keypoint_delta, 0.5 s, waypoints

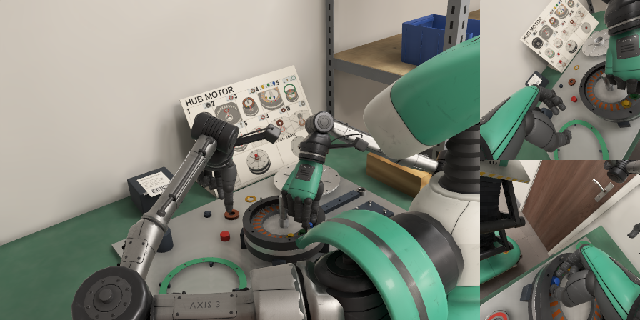R 97 642 895, 0 100 0, -50 0 -87, 7, tips 15 31 124, 15 63 125, 6 44 74, -10 40 66, -22 39 60. L -76 527 839, 0 100 -1, 17 -1 -99, 36, tips 15 -21 124, 24 -73 125, 6 -72 125, -10 -40 66, -21 -39 60. Base. Camera 742, -4 46 88, 100 9 0

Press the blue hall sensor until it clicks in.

R499500501497500494505501507t500506500i500495500m500500500r500500500l500500500 L500500500t500501500i500500500m500500501r500500499l500501501 B500500500
